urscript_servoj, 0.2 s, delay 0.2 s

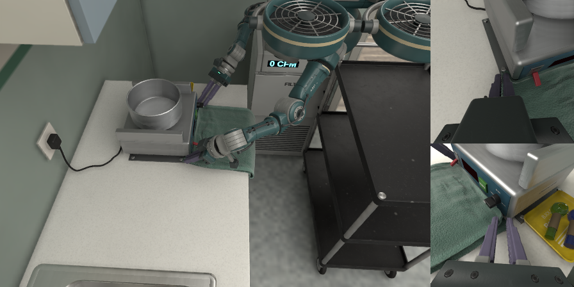R joints 67 -5 -92 70 -150 39 49, 437 189 937, 54 60 -59, 74 -67 1, 16. L joints 38 46 10 48 62 -72 -52, 464 471 938, 66 -19 -73, -25 -97 2, 4. Torso joints 583. Camera 338 1072 1796, 4 -62 -79, -100 -5 0
servoj([1.1684, -0.0846, -1.5979, 1.2133, -2.6147, 0.6752, 0.8495]) # right
rq_move(205) # right
servoj([0.6583, 0.8081, 0.1781, 0.8427, 1.0769, -1.2574, -0.9087]) # left
rq_move(243) # left
set_torso([0.583])

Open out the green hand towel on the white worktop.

servoj([1.1728, -0.0619, -1.5933, 1.2512, -2.6161, 0.6908, 0.8541]) # right
servoj([0.6906, 0.8145, 0.1697, 0.8005, 1.0764, -1.2592, -0.9322]) # left
rq_move(215) # left
